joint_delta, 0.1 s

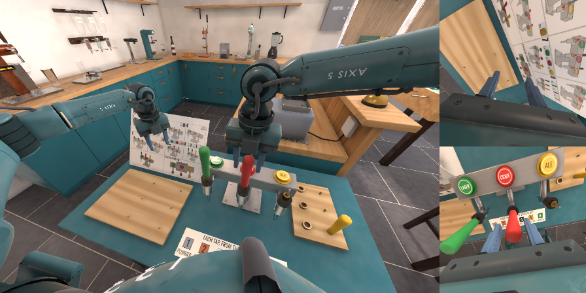R joints 120 15 -107 102 -62 77 -94, 384 -4 309, -1 -1 -100, -10 -99 1, 46. L joints 89 54 -90 81 -90 89 -105, 523 349 210, -1 0 -100, 75 -67 0, 54. Torso joints 455. Base. Head 11 40. Camera 113 16 592, 75 15 -64, 19 -98 0

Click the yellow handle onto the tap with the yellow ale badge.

R528505524479533538483500 L500500500500500501500500 B500500500
